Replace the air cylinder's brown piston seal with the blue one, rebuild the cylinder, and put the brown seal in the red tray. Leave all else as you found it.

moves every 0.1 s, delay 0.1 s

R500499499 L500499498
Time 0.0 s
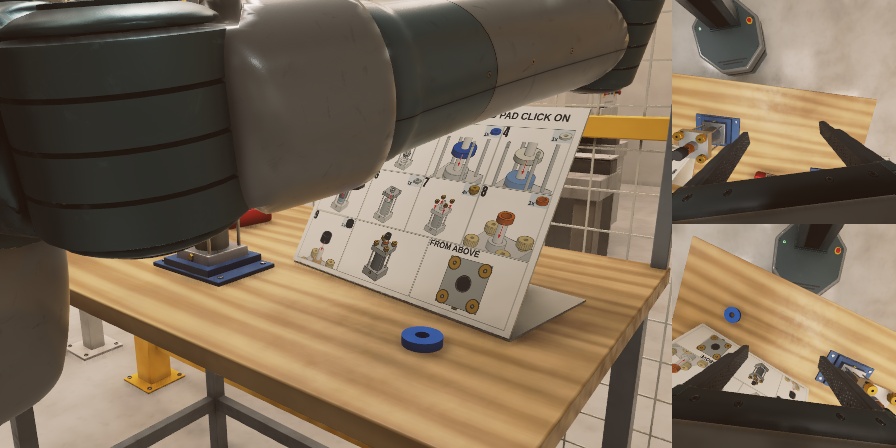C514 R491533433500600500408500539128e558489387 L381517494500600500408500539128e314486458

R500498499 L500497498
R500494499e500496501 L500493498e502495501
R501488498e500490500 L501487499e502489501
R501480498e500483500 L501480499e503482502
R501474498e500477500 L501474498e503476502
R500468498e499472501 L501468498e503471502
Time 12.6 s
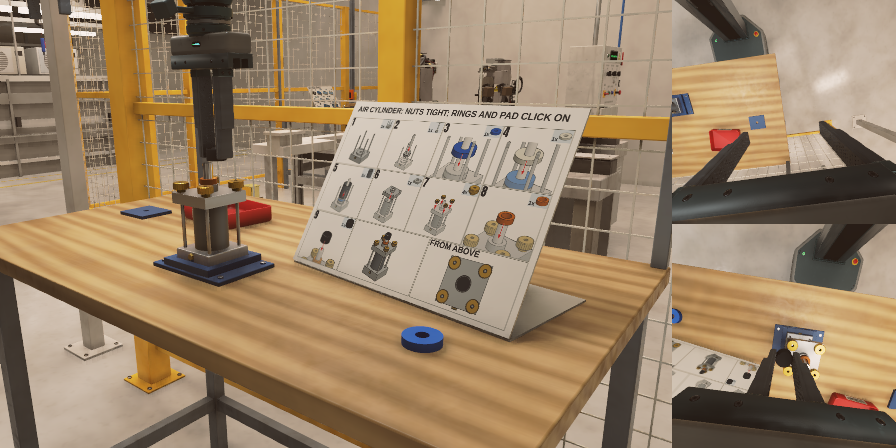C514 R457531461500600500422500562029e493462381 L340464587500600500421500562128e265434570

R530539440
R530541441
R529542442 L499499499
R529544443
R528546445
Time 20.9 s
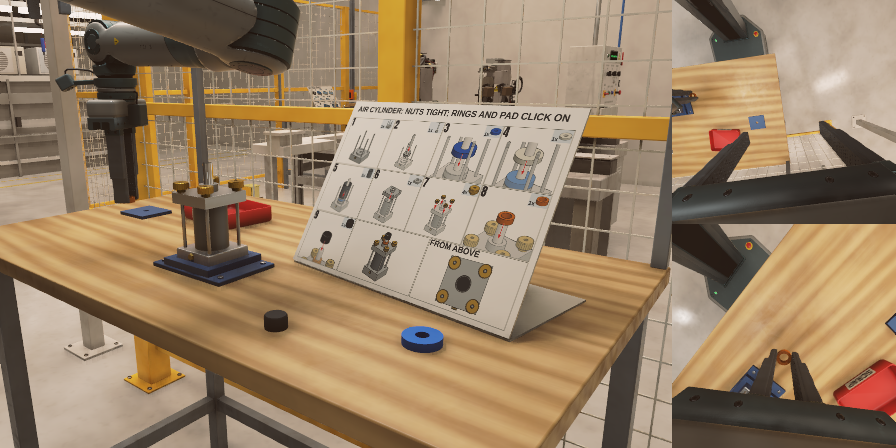C514 R403556501500600499519501598026e471488451 L340464587500600500421500562128e266434570

R470553515501532500500
R479547510501528500500
R489536504501519500500
R495526501
hold
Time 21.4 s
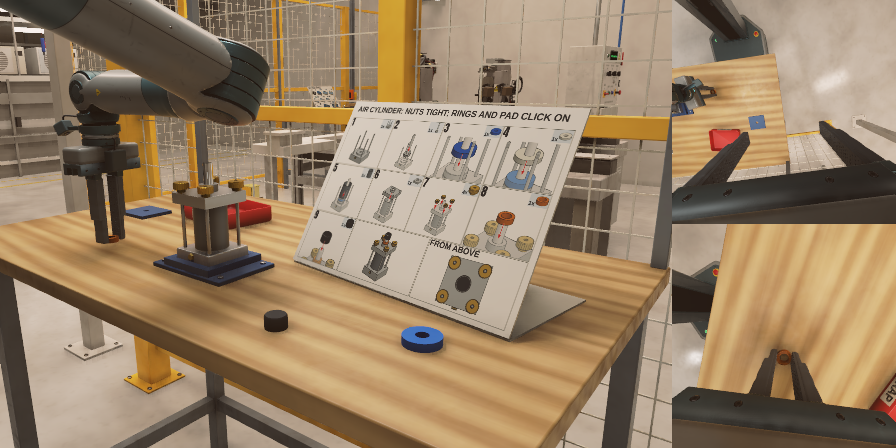C514 R394573506500600499551501586026e462502454 L340464587500600500421500562128e266434570

R500507499
hold
hold
R500501499500500500515
R500501499500500500512
hold
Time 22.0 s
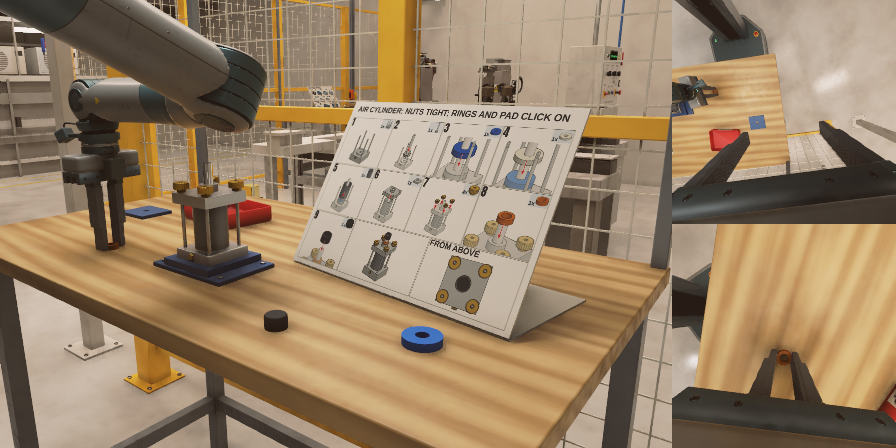C514 R394575506500600500552500586037e461503454 L340464587500600500421500562128e266434570

hold
R500498498500501500500
R501488498500505500500
R504476496500511500493
R513462491500526500500
R522453483500541500500
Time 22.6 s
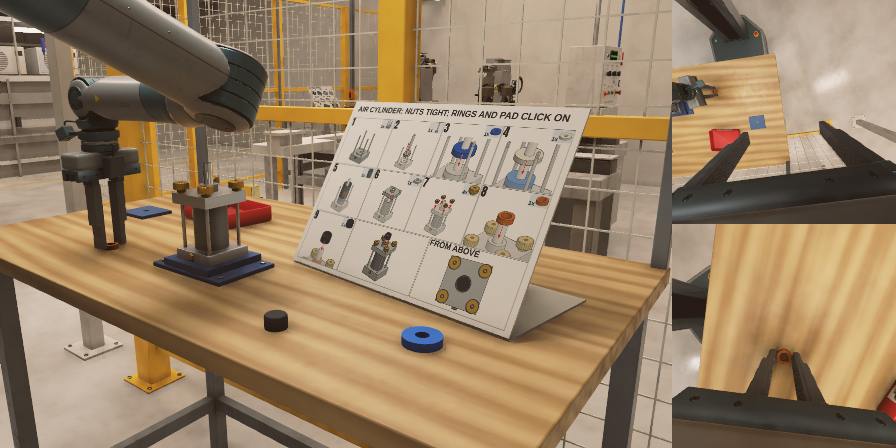C514 R395570505500600500560500580031e463501453 L340464587500600500421500562128e266434570

R531449477500553500500
R536449473500559500500e530479472
R539451471500561500500e533471470
R541452469500561500500e534466467
R541454469499561500500e535460465
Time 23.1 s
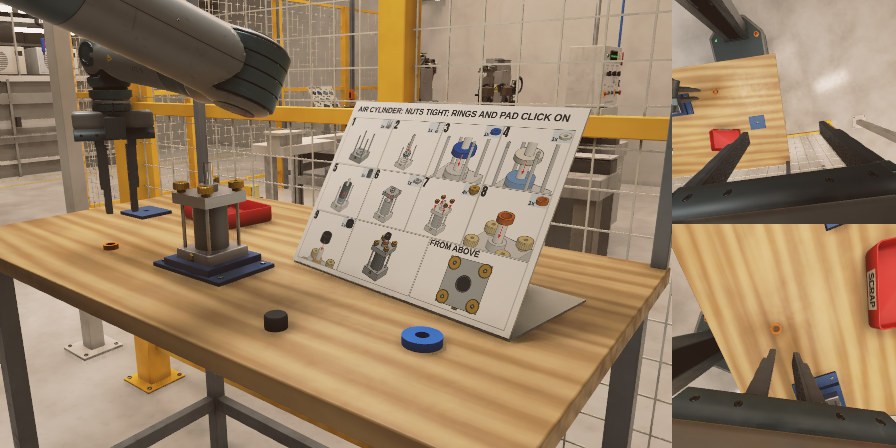C514 R409551496500600501599500517031e474493442 L340464587500600500421500562128e266434570

R542455467499561500500e532463462
R544457467499561500500e530466457
R545459466499561500500e529460454
R547462465499561500500e526461450
R548465464499561500500e524465444
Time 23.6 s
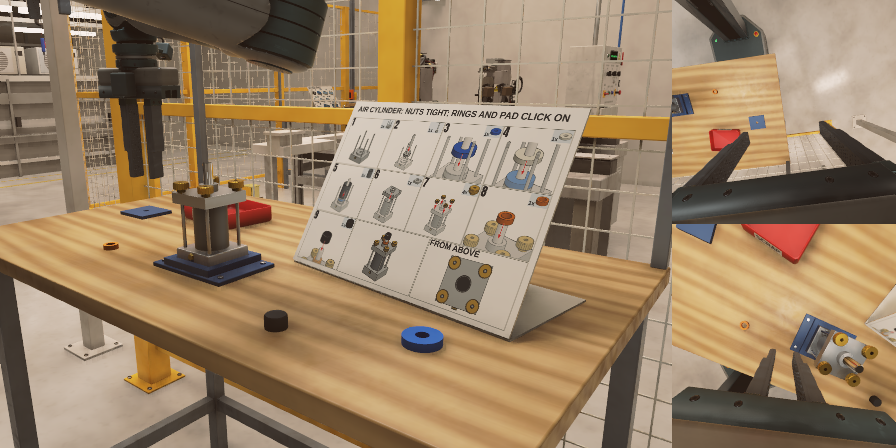C514 R424536485500600501584501446031e486478425 L340464587500600500421500562128e265434570

R550470462499561500500e519474439
R551478462499561500500e515481436
R549496463499561500500
R544514466499561500500
R532527475499561500500
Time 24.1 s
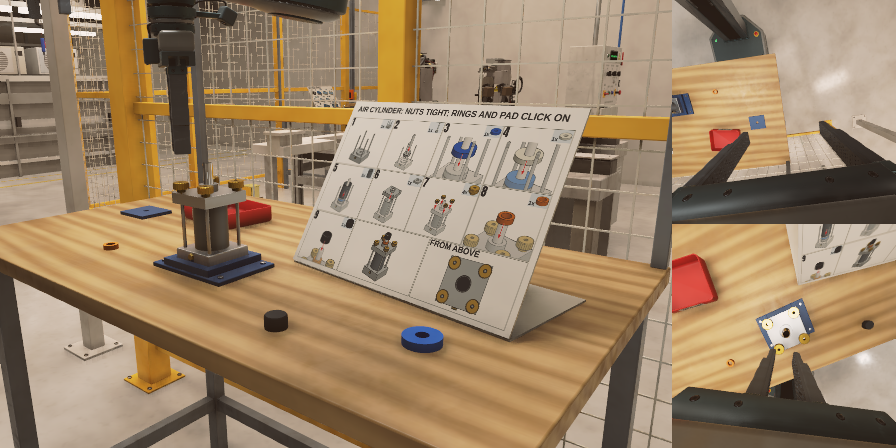C514 R443527471499600500517500402031e492472400 L340464587500600500421500562128e265434570

R519531485500558499500
R508524493500543499500
hold
hold
hold
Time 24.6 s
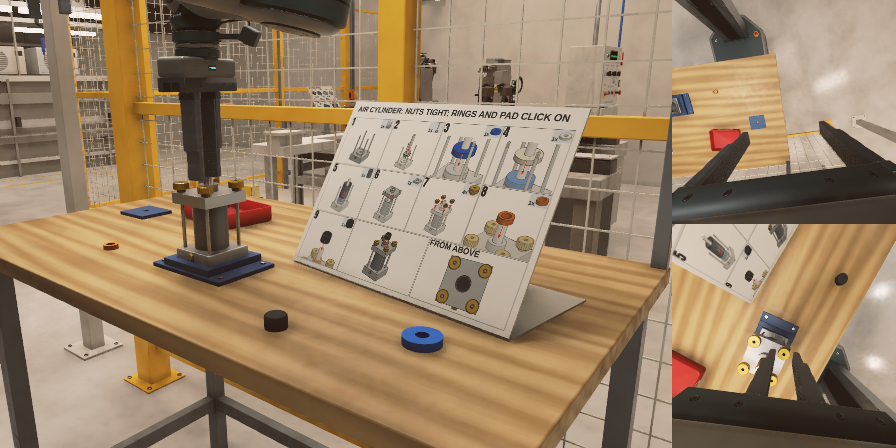C514 R450537467500600500458500409031e492476393 L340464587500600500421500562128e266434570

hold
hold
R500506499500507500500
R499512499500513500500
R499515499500515500500
